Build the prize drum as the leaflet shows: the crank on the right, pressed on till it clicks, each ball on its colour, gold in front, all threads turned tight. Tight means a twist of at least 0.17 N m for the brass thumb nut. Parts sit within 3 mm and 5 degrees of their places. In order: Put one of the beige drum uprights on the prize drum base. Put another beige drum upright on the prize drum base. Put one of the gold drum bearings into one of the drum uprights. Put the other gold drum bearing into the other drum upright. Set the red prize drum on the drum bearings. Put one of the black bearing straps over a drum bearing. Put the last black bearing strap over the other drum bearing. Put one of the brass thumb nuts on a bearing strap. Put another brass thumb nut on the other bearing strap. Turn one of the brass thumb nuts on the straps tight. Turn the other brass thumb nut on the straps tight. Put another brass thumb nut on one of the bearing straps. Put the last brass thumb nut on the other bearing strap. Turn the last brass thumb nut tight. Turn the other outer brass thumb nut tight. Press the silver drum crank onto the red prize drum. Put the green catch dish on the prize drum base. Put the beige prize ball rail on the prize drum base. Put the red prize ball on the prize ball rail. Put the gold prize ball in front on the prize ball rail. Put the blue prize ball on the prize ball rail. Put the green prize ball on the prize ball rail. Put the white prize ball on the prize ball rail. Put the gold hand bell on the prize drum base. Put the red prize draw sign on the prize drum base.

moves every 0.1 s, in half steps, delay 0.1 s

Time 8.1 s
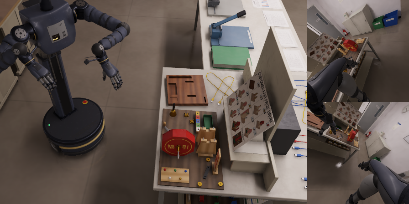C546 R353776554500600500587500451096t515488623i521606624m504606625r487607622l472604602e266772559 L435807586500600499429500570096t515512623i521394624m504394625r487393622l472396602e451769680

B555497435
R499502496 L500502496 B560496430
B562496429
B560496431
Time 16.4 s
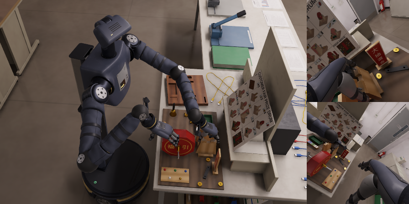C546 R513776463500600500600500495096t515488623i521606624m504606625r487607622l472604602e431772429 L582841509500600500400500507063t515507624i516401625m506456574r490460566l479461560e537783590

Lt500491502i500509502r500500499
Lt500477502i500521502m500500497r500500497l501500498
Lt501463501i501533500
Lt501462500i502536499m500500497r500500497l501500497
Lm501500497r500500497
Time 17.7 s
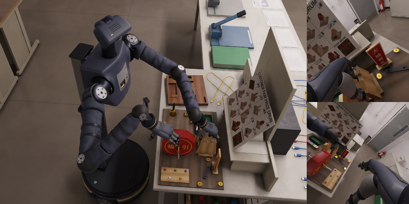C546 R513776463500600500600500495096t515488623i521606624m504606625r487607622l472604602e431772429 L582839509500600500400500507058t515503625i516404626m506456565r491459558l479461553e537782590

L500452500m500499498r499499499l500499499
L500454500
L498464501
L498476501r500499499l500499499
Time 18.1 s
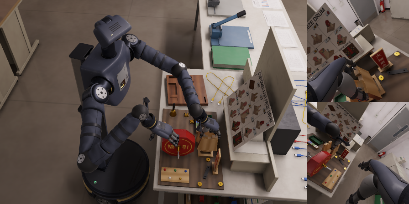C546 R513776463500600500600500495096t515488623i521606624m504606625r487607622l472604602e431772429 L582830509500600500400500507058t515503625i516404626m506455563r490458557l479460552e539779591

hold
hold
hold
hold
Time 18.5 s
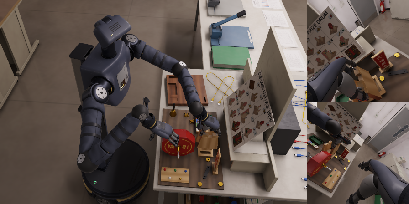C546 R513776463500600500600500495096t515488623i521606624m504606625r487607622l472604602e431772429 L582827509500600500400500507058t515503625i516404626m506455562r490458556l478459551e540777591

Le490528495
L500498500e480550492
Le475552490
Le474546488
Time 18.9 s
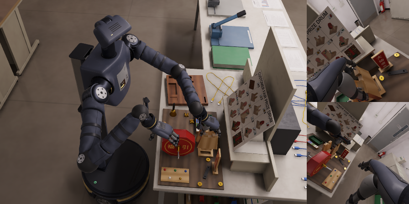C546 R513776463500600500600500495096t515488623i521606624m504606625r487607622l472604602e431772429 L582827509500600500400500507058t515503625i516404626m506455562r490458556l478459551e537783590

Le471546485
Le468544482
Le467540480
Le470532481
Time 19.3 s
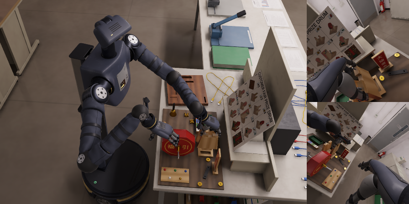C546 R513776463500600500600500495096t515488623i521606624m504606625r487607622l472604602e431772429 L582827509500600500400500507058t515503625i516404626m506455562r490458556l478459551e531793587

hold
hold
hold
L504484505e511488507
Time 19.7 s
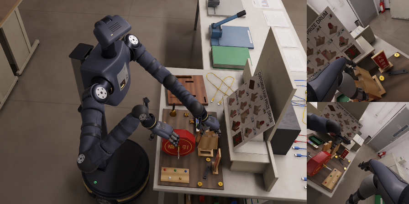C546 R513776463500600500600500495096t515488623i521606624m504606625r487607622l472604602e431772429 L582827509500600500400500507058t515503625i516404626m506455562r490458556l478459551e527797585

L508466510e525474514
L514442516e537456520
L520422525e537450520
L523408528498500501500e530454517
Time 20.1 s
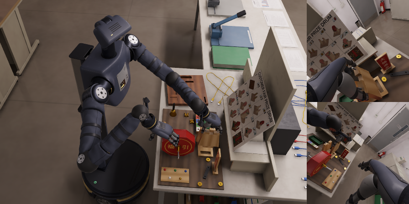C546 R513776463500600500600500495096t515488623i521606624m504606625r487607622l472604602e431772429 L584820511500600500400500507058t515503625i516404626m506455562r490458556l478459551e532792587

L525404527e525454510
L526402529500498500500e524448508
L524402530
L523406534497500499500
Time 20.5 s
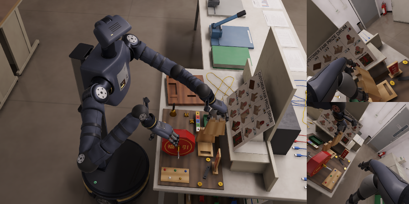C546 R513776463500600500600500495096t515488623i521606624m504606625r487607622l472604602e431772429 L589800518500600499400500507058t515503625i516404626m506455562r490458556l478459551e538781590

L520414544e526446535
L514432561497498499500e532444563
L508454578495496498500e529458590
L497484591493496498500e517494598
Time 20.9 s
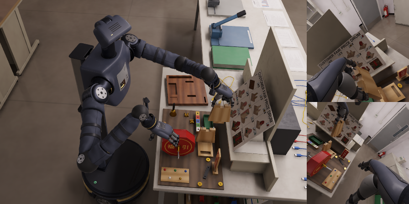C546 R513776463500600500600500495096t515488623i521606624m504606625r487607622l472604602e431772429 L594781527501600497400502506058t515503625i516404626m506455562r490458556l478459551e544770598

L489508596e505524599
L485528597496498501500e494540594
L484534595e486542599
L482540596497500499500e478538602
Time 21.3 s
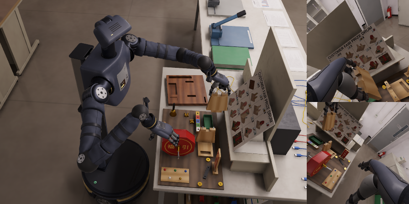C546 R513776464500600500600500495096t515488623i521606624m504606625r487607622l472604602e431772429 L592782548503600493400503504058t515503625i516404626m506455562r490458556l478459551e545773620

L482540596497498499500
L483540598498498501500
L482538596498498501500
L482538596498498501500
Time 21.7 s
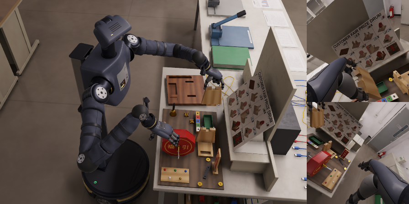C546 R513776463500600500600500495096t515488623i521606624m504606625r487607622l472604602e431772429 L588791569504600491400504503058t515503625i516404626m506455562r490458556l478459551e539781642

L482538596496498500500
L482540596
L482540596
L482538596498500501500
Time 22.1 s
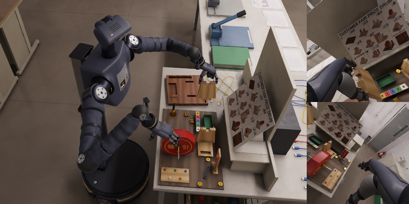C546 R513776463500600500600500495096t515488623i521606624m504606625r487607622l472604602e431772429 L584800590505599489400505501058t515503625i516404626m506455562r490458556l478459551e526783664

L482538596496498500500
L482538596
L482538596497498499500
L482538596497498499500
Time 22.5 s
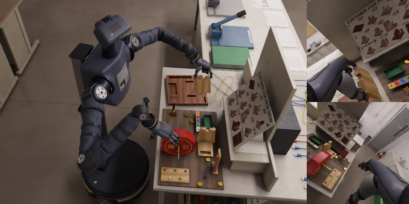C546 R513776464500600500600500495096t515488623i521606624m504606625r487607622l472604602e431772429 L580809612505599487400505500058t515503625i516404626m506455562r490458556l478459551e508775684

L482538594497498499500
L482536594497498499500
L484536595496498500500
L485538597
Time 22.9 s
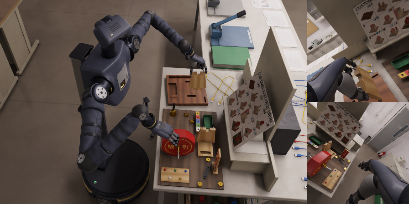C546 R513776464500600500600500495096t515488623i521606624m504606625r487607622l472604602e431772429 L576817633506599486400506499058t515503625i516404626m506455562r490458556l478459551e493750695

L482538596497500499500
L482538596497500499500
L482536596497498499500
L483536592497498499500
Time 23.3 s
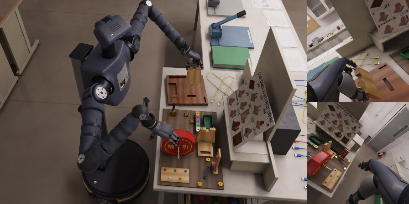C546 R513776463500600500600500495096t515488623i521606624m504606625r487607622l472604602e431772429 L572826654507598483400506498058t515503625i516404626m506455562r490458556l478459551e487735694

L485534580497498499500t503465499r500499500
L490524559
L493514539
L496506518500500500500
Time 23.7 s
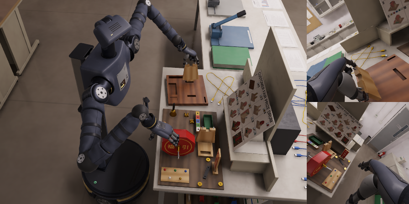C546 R513776464500600500600500495096t515488623i521606624m504606625r487607622l472604602e431772429 L569833671508598481400507497058t516503625i516405626m506455562r490457556l478459551e485734695

L498502505
hold
L500498500
hold
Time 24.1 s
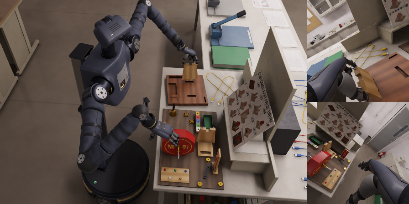C546 R513776463500600500600500495096t515488623i521606624m504606625r487607622l472604602e431772429 L568834674508598481400507497058t516503625i515405626m506455562r490457556l478459551e485734695

hold
hold
L499498498
L504496492t501464499
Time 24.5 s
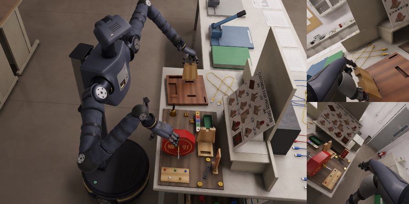C546 R513776464500600500600500495096t515488623i521606624m504606625r487607622l472604602e431772429 L569834674508598481400507497058t516503625i515405626m506455562r490457556l478459551e485734695

L513494482499502498500
L520492469501504497500
L527488458500504496500
L530484448500506496500
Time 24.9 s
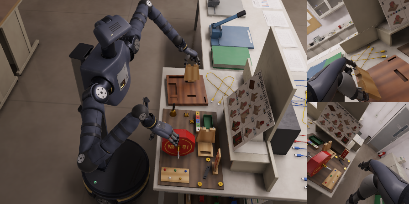C546 R513776464500600500600500495096t515488623i521606624m504606625r487607622l472604602e431772429 L572833669509598482400508499058t516503625i515405626m506455562r490457556l478459551e486735694

L532478437500508496500
L530476431501508497500
L528472426501508497500
L525468423499508498500
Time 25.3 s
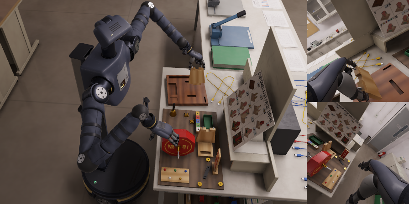C546 R513776464500600500600500495096t515488623i521606624m504606625r487607622l472604602e431772429 L579829655510598482401511504058t516503625i515405626m506455562r490457556l478459551e491738694

L519464425499508498500
L512462429499510498500
L507460433497510499500t500464499e512532498
L501460440498510501500e510528498
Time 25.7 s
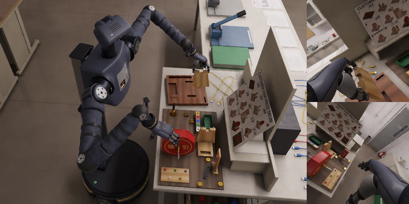C546 R513776463500600500600500495096t515488623i521606624m504606625r487607622l472604602e431772429 L583821639510598481401512511058t516503625i515405626m506455562r490457556l478459551e493745694

L496460448499510503500e506524500
L492462456498508501500e506524498
L489466466498508501500e500524500
L490468474499508503500e503518501
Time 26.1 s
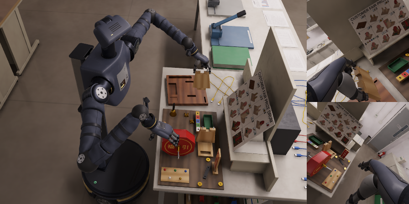C546 R513776463500600500600500495096t515488623i521606624m504606625r487607622l472604602e431772429 L582813628507598479402511517058t515503624i515405626m506455562r490457556l478459551e495751694

L490470480501506502500e500516500
L488480485501506502500e501514502
L494482489e498510501
L496492495e500508500
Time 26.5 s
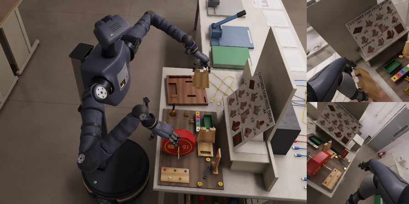C546 R513776463500600500600500495096t515488623i521606624m504606625r487607622l472604602e431771429 L580807624505598479403509522058t514503624i516405626m506455562r490457556l478459551e495755694

hold
hold
hold
L497498499
L497494497500502500500
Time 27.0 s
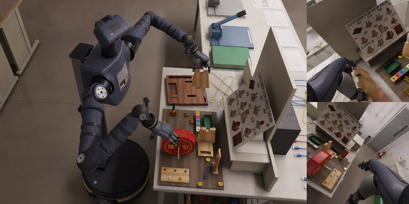C546 R513776463500600500600500495096t515488623i521606624m504606625r487607622l472604602e431771429 L579807623505598479403509522058t514503624i515405626m506455562r490457556l478459551e495755694

L494486496502504499500t503465499
L491480493503504501500
L486476490503506501500e501502502
L482468492504508500500e499508503
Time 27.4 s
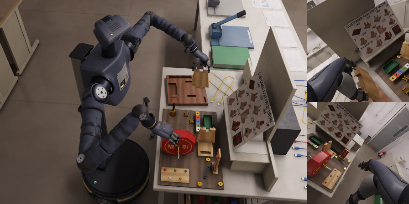C546 R513776464500600500600500495096t515488623i521606624m504606625r487607622l472604602e431771429 L578804622504598480403509524058t515503624i515405626m506455562r490457556l478459551e495755694

L477466496507508502500e494514502
L473462497507510502500e494514502
L468458501506510500500e487518505
L462458508507512502500e486520503
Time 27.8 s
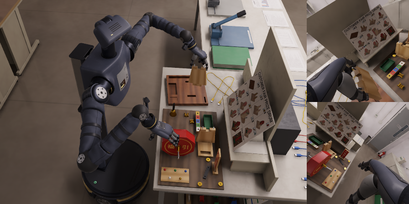C546 R513776463500600500600500495096t515488623i521606624m504606625r487607622l472604602e431772429 L573797621502599484405507531058t516503624i515405626m506455562r490457556l478459551e493758694

L460456513507512502500e482520504
L457456516507514502500e481522505
L453460522509514501500e475520507
L452462526509512501500e476520505
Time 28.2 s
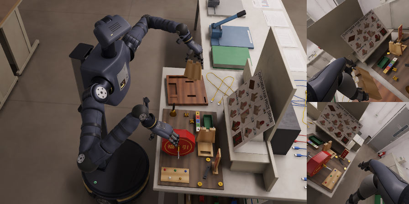C546 R513776463500600500600500495096t515488623i521606624m504606625r487607622l472604602e431772429 L565788624501599490408505540058t516503624i515405626m506455562r490457556l478459551e489763695

L451464529507512502500e470518507
L452468531506512500500e470516505
L454474530506510500500t501464499e470516505
L461476527506510500500e477512502
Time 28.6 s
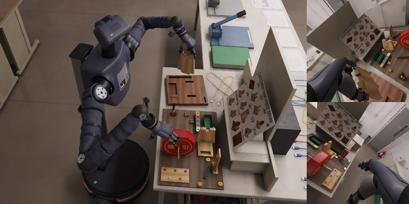C546 R513776463500600500600500495096t515488623i521606624m504606625r487607622l472604602e431772429 L554780630500600495412502548058t516503624i515405626m506455562r490457556l478459551e483768696

L466482523504508500500e479508501
L473486519503506501500e482506503
L480490514503504501500e491504499
L488494507503502501500e497500499
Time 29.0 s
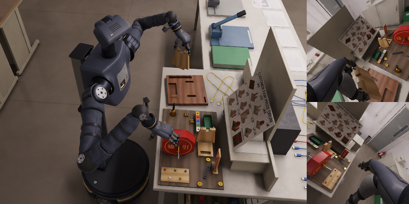C546 R513776463500600500600500495096t515488623i521606624m504606625r487607622l472604602e431772429 L546776636500600499415501553058t516503624i515405626m506455562r490457556l478459551e477771697

hold
hold
hold
L505510509498496501500
